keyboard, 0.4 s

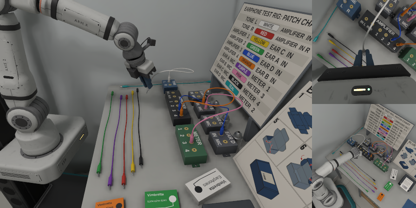R -38 351 711, 27 92 29, 76 -1 -66, 10. Camera 1281, -1 53 85, 100 1 0

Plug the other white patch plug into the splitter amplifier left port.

> d43 f1 w46 i11 e6 l11 x10
